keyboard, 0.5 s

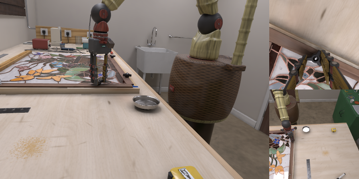R -142 245 841, 0 100 0, -73 0 -68, 40. Camera 1209, 3 32 95, 100 -9 0

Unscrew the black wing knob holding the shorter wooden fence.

> a3 w1 q30 x9
